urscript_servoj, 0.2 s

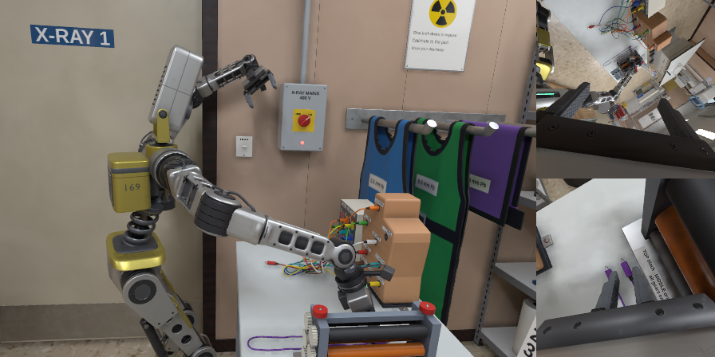R joints 102 94 -121 77 -98 43 -155, 383 -680 865, 40 -28 -87, -59 -81 -1, 22. L joints 143 20 -119 48 0 94 -111, 438 46 1391, -10 -78 -62, 51 -58 64, 110. Torso joints 399. Base. Camera -197 -1172 1385, 47 85 -23, 88 -48 4
servoj([1.7749, 1.6456, -2.1182, 1.3426, -1.7185, 0.7572, -2.7027]) # right
rq_move(203) # right
servoj([2.4977, 0.3412, -2.0709, 0.8426, 0.0076, 1.6324, -1.9456]) # left
rq_move(0) # left
set_torso([0.399])
set_base([0.000, 0.000, 0.0000])

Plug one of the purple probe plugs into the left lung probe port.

servoj([1.7377, 1.6103, -2.1541, 1.3017, -1.6760, 0.6877, -2.7280]) # right
set_base([0.000, 0.000, 0.0002])
